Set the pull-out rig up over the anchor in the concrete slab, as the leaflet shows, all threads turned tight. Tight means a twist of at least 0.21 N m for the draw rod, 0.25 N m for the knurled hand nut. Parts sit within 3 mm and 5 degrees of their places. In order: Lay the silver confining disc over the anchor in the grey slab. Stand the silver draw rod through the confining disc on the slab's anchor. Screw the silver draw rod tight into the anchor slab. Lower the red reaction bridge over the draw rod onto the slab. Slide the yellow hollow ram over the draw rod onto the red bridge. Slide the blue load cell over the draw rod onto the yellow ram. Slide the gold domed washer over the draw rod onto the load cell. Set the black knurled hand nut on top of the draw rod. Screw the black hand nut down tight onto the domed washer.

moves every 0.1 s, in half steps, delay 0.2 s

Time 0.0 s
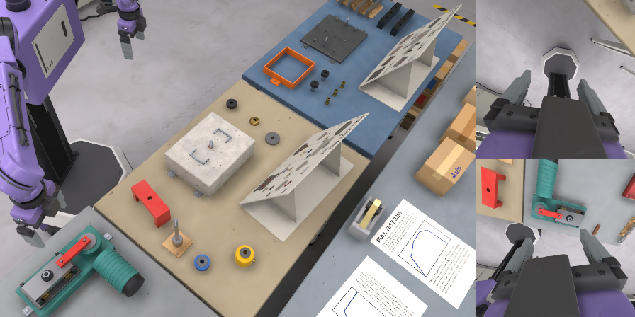C556 R410731356500600500476500403094e381662433 L435747527500600500476500403094e427682610

hold
R500496500 L500496500
R500484500e500484500 L500484500e500484500
R500468500e500466500 L500468500e500468500
R500450500e500452500 L500452500e500452500
R498440500e498448500 L498442500e498448500
R498440500e498448500 L498440500e496448501
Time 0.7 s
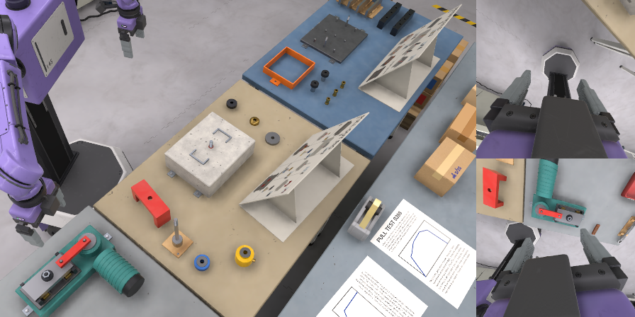C556 R410729356500600500476500403094e381660433 L436744527500600500476500403094e427679610

R500446500e498450500 L500446500e498450500
R500450500e500452500 L500450500e500452500
R500454500e500452500 L500454500e500452500
R500452500e500452500 L500452500e500452500
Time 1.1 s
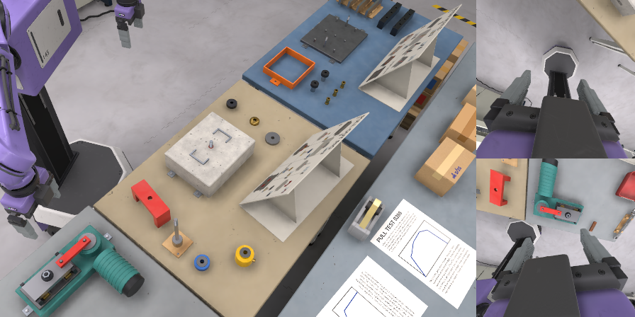C556 R410718356500600500476500403094e381650433 L435734527500600500476500403094e427670610

R500452500e500452500 L500452502e500452500
R500452500e500452500 L500452500e500452500
R500462500e502454500 L500462500e502454500
R500478500e504466499 L500476500e504466499
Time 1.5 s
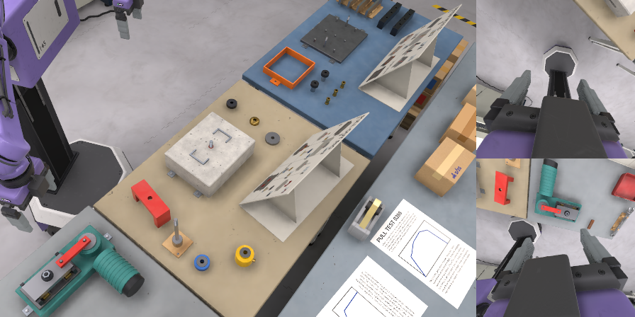C556 R410709356500600500476500403094e381642433 L435725527500600500476500403094e427661610

hold
hold
hold
hold
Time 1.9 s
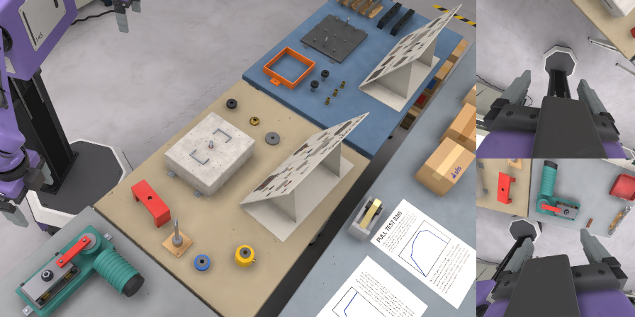C556 R410704356500600500476500403094e381635433 L435720527500600500476500403094e427654610

hold
hold
B503500499
L500500500 B512500496
B525500491
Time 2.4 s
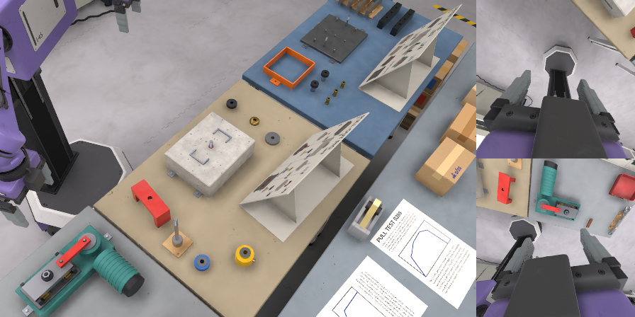C556 R410704356500600500476500403094e381635433 L435720527500600500476500403094e427654610

R508502499 B537500487
B547499483
B555499480
B561499479
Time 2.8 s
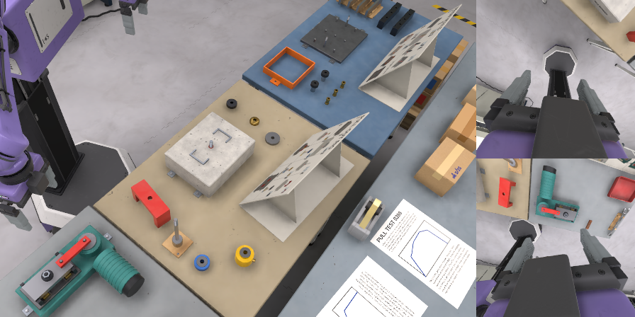C556 R414703352500600500474500403094e388635430 L443719523501600500474500404094e438654606

R498500498 B565499478
B567498476
B566498477
B562499480
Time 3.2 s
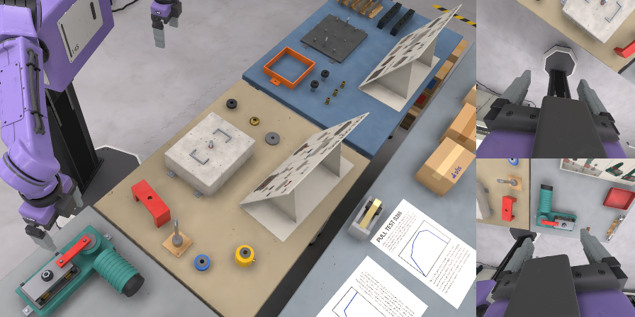C556 R429704341500600500468500405094e407635421 L468720510500600500468500405094e467654593

B555499483
R498498502 B547499483
B537499486
B526500492
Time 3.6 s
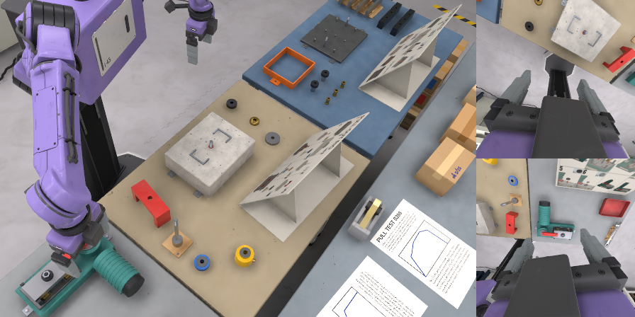C556 R444704329499600500462500407094e425635410 L494720494500600500462500408094e497654578

B514500497
hold
hold
hold
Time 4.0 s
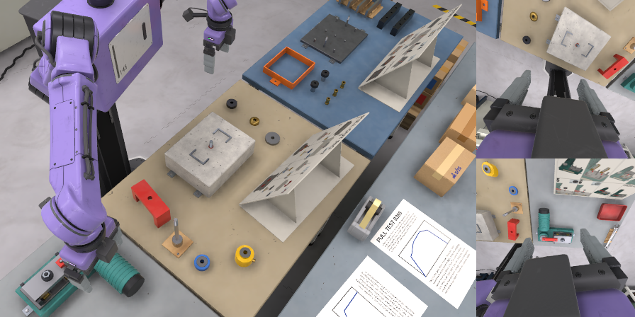C556 R450704323499600500459500409094e434635405 L504720487500600500459500409094e510654570

hold
hold
hold
hold
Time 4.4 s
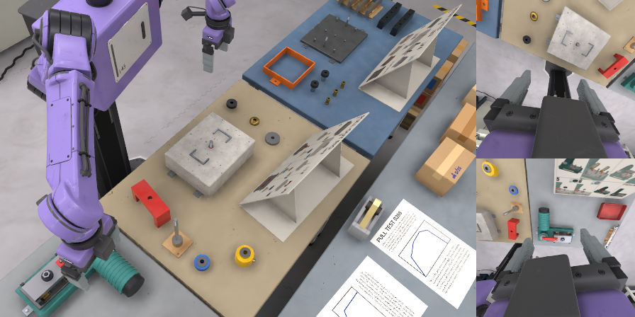C556 R448704324500600500459500409094e434635405 L503720488500600500459500409094e510654570

hold
L498500502500500500492
L506510501
L518526499
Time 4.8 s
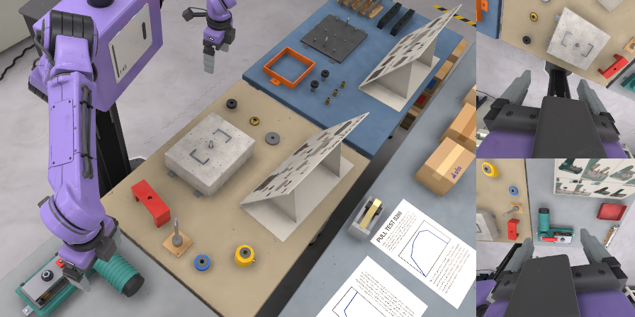C556 R449704323500600500459500409094e434635405 L504720487500600500459500409094e510654570

L534552497500498500500
L548574497500494500500
L561596499500488500500
L570608497500484500500
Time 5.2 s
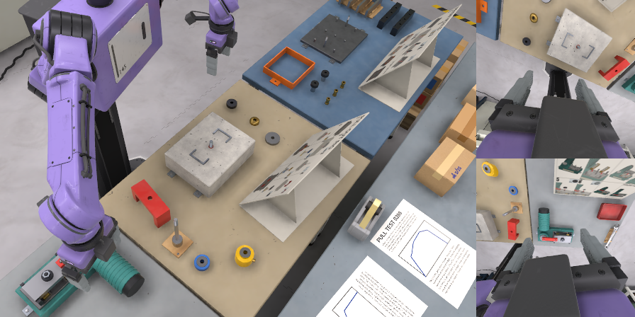C556 R449704323500600500459500409094e434635405 L506724487500600500459500409086e512656570

L575614499500480498500
L574616497500476498500
L574616497498472498500
L575616499498470498500
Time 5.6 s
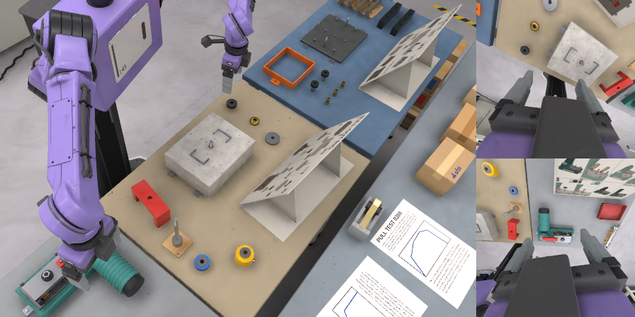C556 R449704323500600500459500409094e434635405 L518743487499600501468500405086e517663566

L575616499500470498500
L575614499500472498500
L574614497500472498500
L576616496498474498500
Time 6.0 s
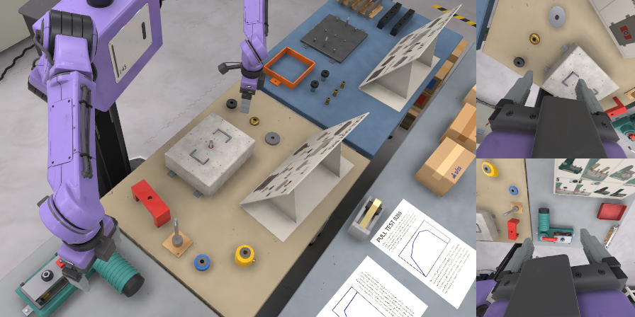C556 R449704323500600500459500409094e434635405 L532765486499600500485500401086e523673561

L576616496498476498500
L575614499498478498500
L571606499500484498500
L562596499500490498500
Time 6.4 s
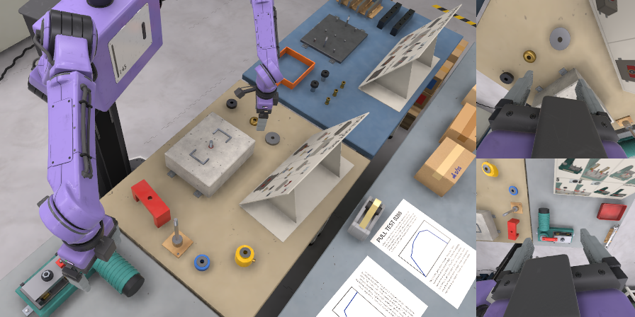C556 R449704323500600500459500409094e434635405 L546786486499600501502501400086e527686554

L546570497
L530546497
L516522498497498496500
hold
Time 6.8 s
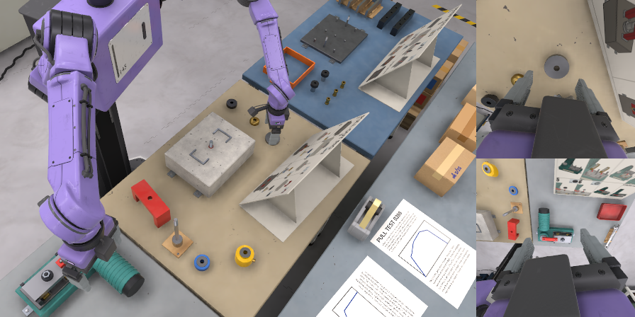C556 R449704323500600500459500409094e434635405 L557804486499600501509501400086e528699546

hold
L500498500500500500500
hold
hold
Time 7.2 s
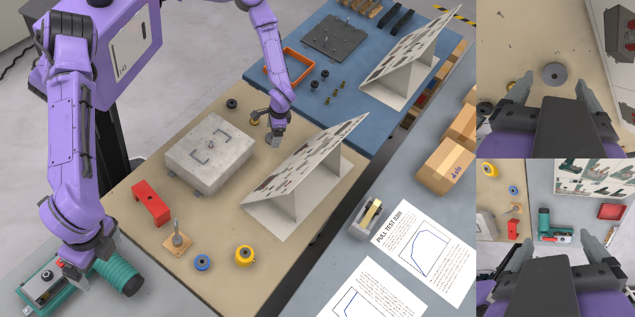C556 R449704323500600500459500409094e434635405 L559807485500600500510500401086e528701545

L503512504
L505522505
L503528506
L502524502
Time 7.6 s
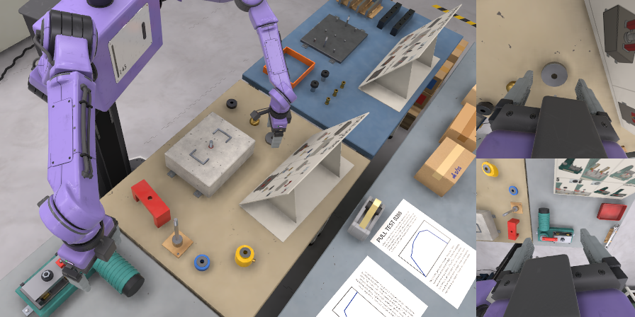C556 R449704323500600500459500409094e434635405 L559807485500600500510500401086e528701545

L500516500
L500508500
hold
hold
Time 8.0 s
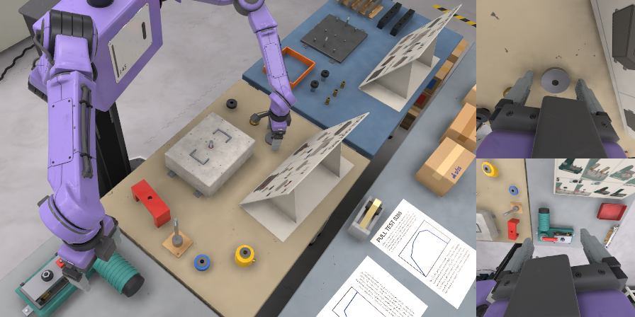C556 R449704323500600500459500409094e434635405 L560812486500600500510500401086e528705544

L500500500500500500460
L500500500500500500460
L500500500500500500460
L500500500500500500460
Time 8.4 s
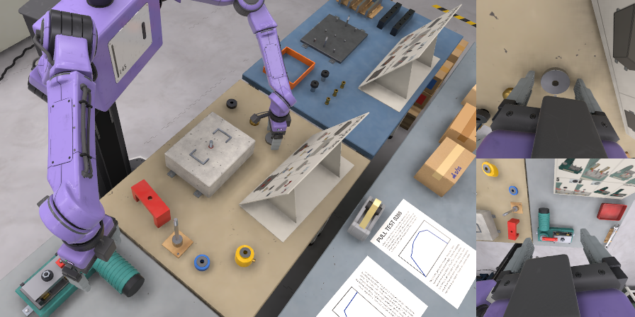C556 R449704323500600500459500409094e434635405 L560812486500600500510500401065e528705544

L500500500500500500490
L500500500500500500490
L500494500500500500490
L500482500
L496460499
L485436496500498500500
L468414491500494500500
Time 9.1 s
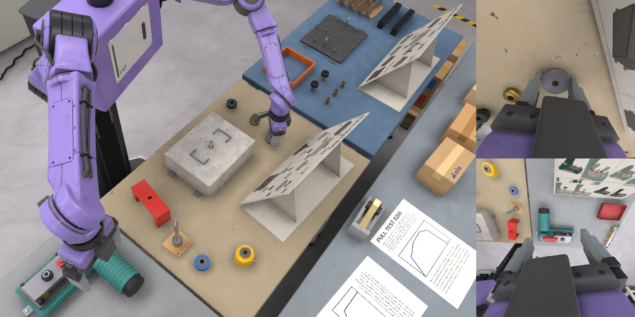C556 R449704323500600500459500409094e434635405 L560811486500600500510500400054e528704544

L447402484500490500500
L425404475500488502500
L410416469500488502500
L401432461500486502500
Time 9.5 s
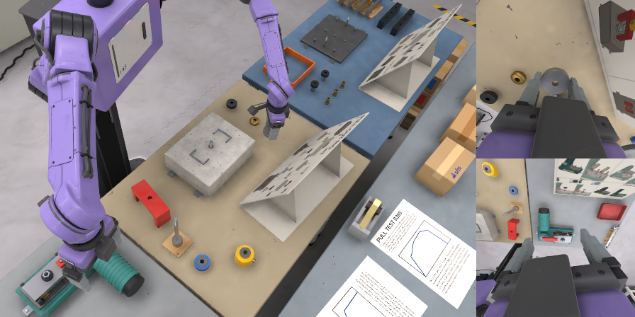C556 R449704323500600500459500409094e434635405 L555797484501600500513500401054e528694548

L394444456500486500500
L389458448500488502500
L386470445500492502500
L391482446500494502500
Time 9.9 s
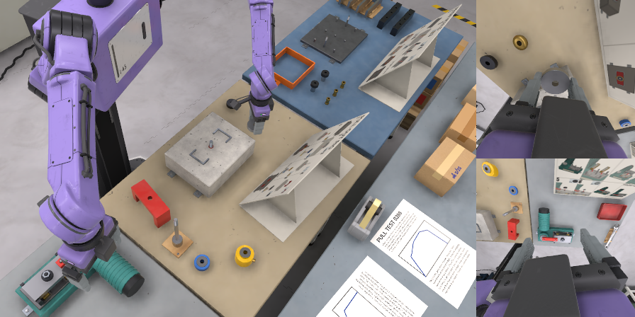C556 R449704323500600500459500409094e434635405 L538784478500600500522500402054e527685549

L401490450500496500500
L423496459500496500500
L445498472
L469500484
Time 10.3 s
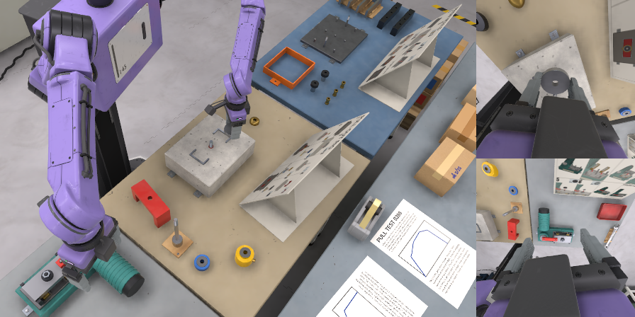C556 R449704323500600500459500409094e434635405 L518780468500600500526500403054e527682540

hold
L496498499
L500498500
hold
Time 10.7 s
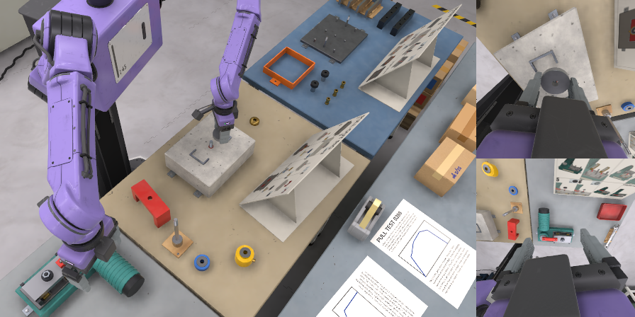C556 R449704323500600500459500409094e434635405 L510780464500600500527500404054e526683535

hold
L493500497
L485502494
L470504490
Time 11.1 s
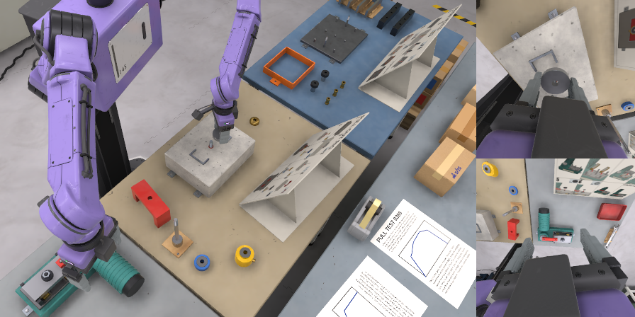C556 R449704323500600500459500409094e434635405 L510780464500600500527500404054e526683535

L462506488
L464506487
L472504490
L485508496
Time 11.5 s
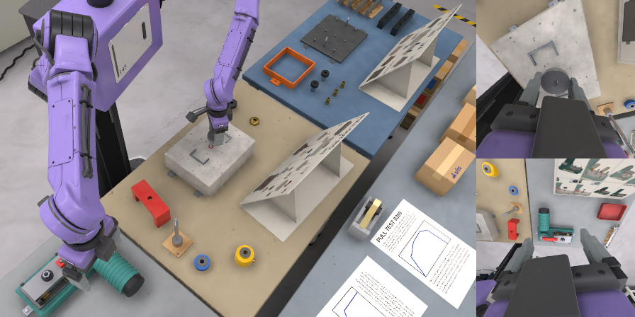C556 R449704323500600500459500409094e434635405 L505781462500600500527500404054e526683532

L494512499
L500516500
L502516500
L500514500
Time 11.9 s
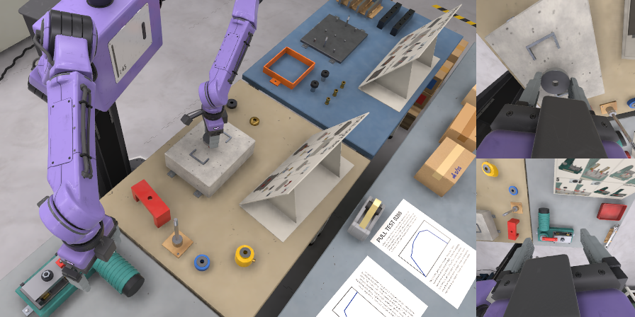C556 R449704323500600500459500409094e434635405 L502783461500600500527500404054e526684529

L500512502
hold
L500502500
hold
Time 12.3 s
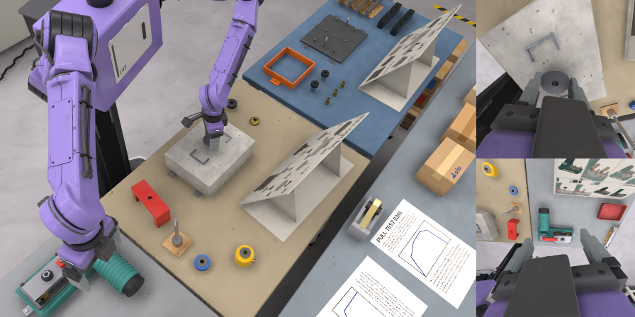C556 R449704323500600500459500409094e434635405 L503786461500600500527500404054e526686528

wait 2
L500506500
L500516502
L500524502
L498526500
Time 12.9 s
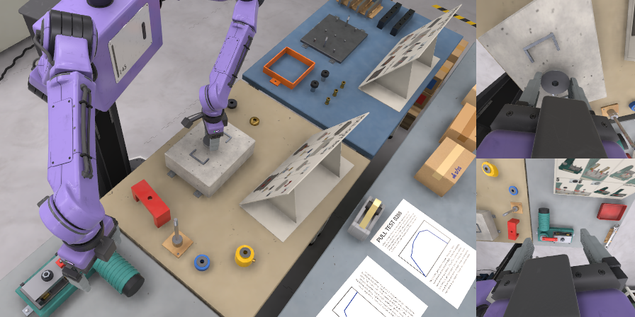C556 R449704323500600500459500409094e434635405 L503786461500600500527500404054e526687528

L498522500
L500518500
hold
hold
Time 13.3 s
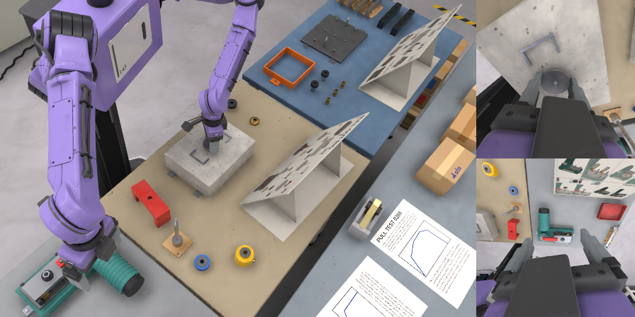C556 R449704323500600500459500409094e434635405 L502791461500600500527500404054e526690527

hold
hold
R505506509 L500502502500500500516
R511516521 L500500502
R522532541 L500490500
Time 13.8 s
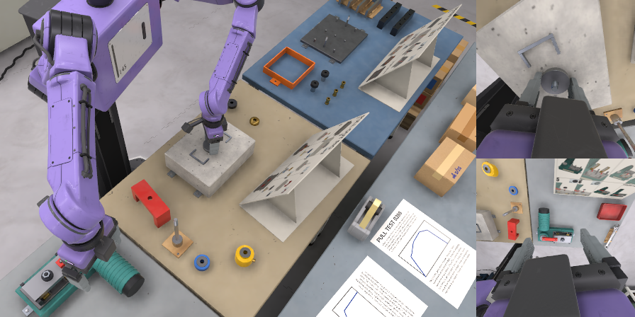C556 R449704323500600500459500409094e434635405 L503792461500600500527500404054e526690527

R531546560 L500472502
R542560578 L510446511
R548568588e534498562 L524424523
R551572595e536502563 L545412542
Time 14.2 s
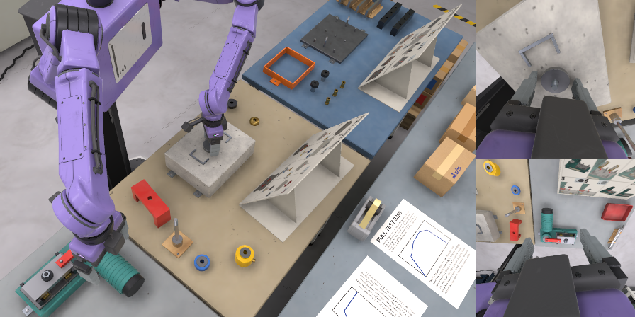C556 R452709329500600500459500409094e436634410 L503790461500600500527500404070e526689527

R551574595e534506562 L561412557
R551574595e531508556 L573416570
R550574591e528512550 L578420575
R545570584e525512545 L583424576
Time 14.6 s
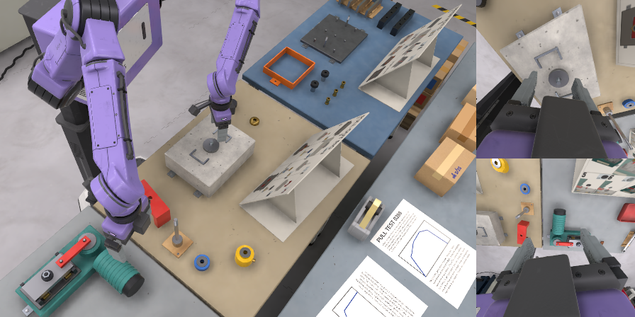C556 R461723346500600500459499409094e442634421 L510775467500600500527500404070e526679539

R538564573e515508530 L585428578
R526548553e504500514 L585432578
R517532534e496496503 L585432580
R509514517 L585434580
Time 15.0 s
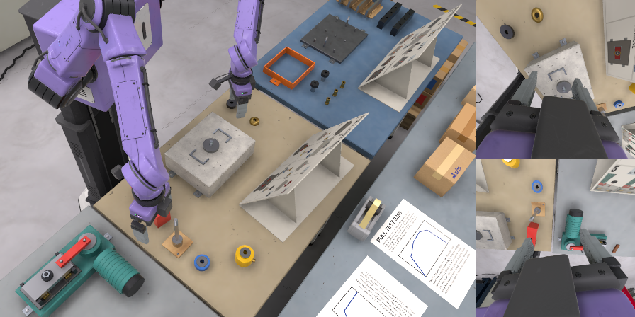C556 R470736362499600500459499409094e447636430 L524761481500600499527499404070e523672558

L585434580
L580440575
R500500500 L573446566
L554460548
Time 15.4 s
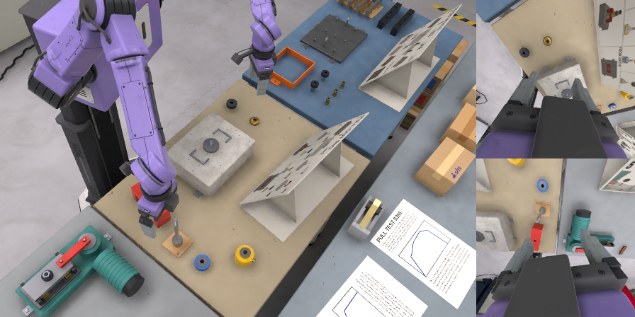C556 R472740367500600500459500409094e447636430 L540749496500600499527499404070e517669573

L535474533
L519488515
hold
L502500502
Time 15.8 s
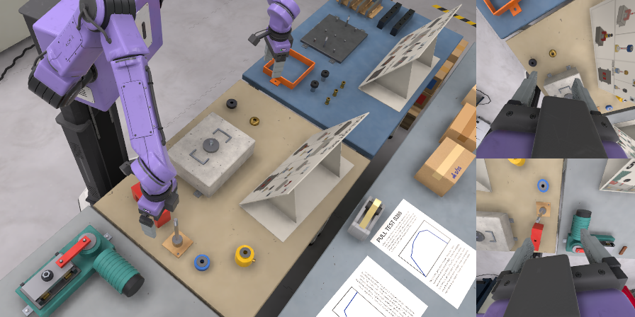C556 R472740367500600500460500409094e447636430 L550741506500600499527500404070e514668579

hold
hold
R505500509500496498460
R511502517500490500460e488492500
R517512530500466500460e480488491
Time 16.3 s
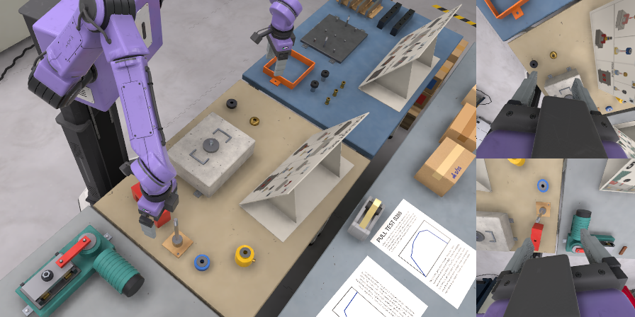C556 R472740367500600500460500409094e447636430 L551740506500600500527500404070e514667579

R520526535500442500478e483490484
R520542535500420500500
R517556532500410500500
R512570528500406500500
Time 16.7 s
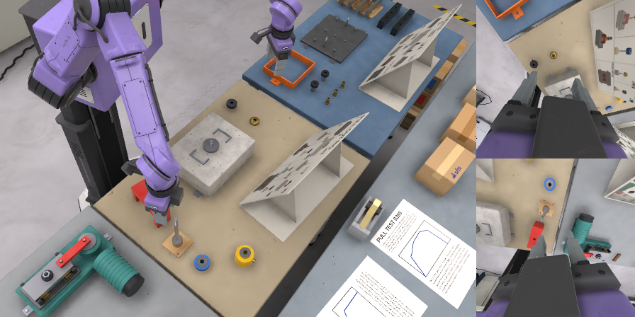C556 R475742371500600500478500403042e444634429 L551740507500600500527500404070e514667579

R508580527500408500500
R506580523500424498500
R505576521500444498500
R504558516500468498500e522524474
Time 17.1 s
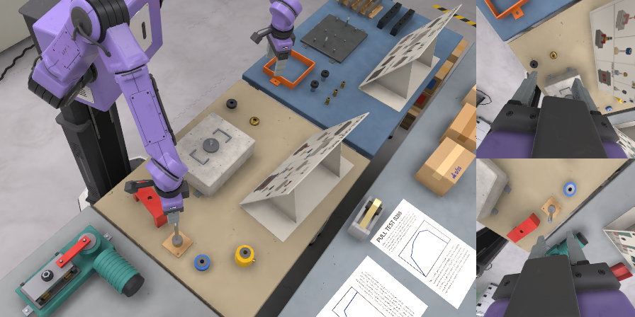C556 R478754377500600500535500406042e445636421 L551740506500600500527500404070e514667579

R504538512500486500500e520520487
R501518506e512510496
hold
hold
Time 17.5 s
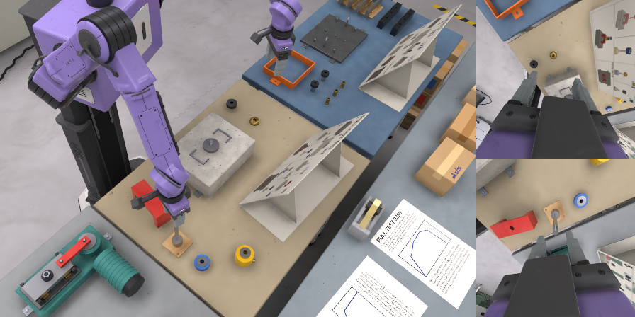C556 R478766380500600500559500419042e449640415 L551740506500600500527500404070e514667579

hold
hold
R502508500
R504520499
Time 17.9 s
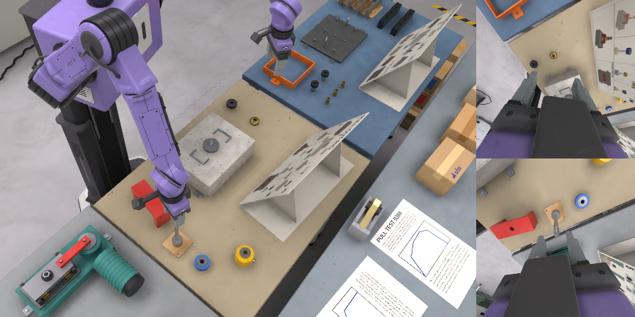C556 R478767380500600500559500419042e449641414 L551740506500600500527500404070e514667579

R504536499
R504550499
R502554500
R500552500
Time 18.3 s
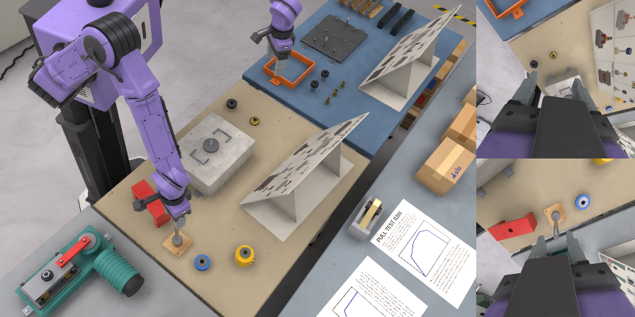C556 R479770380500600500559500419042e451643413 L551740507500600500527500404070e514667579

R500540500
R500526500
R500512500
R498504500500500500460
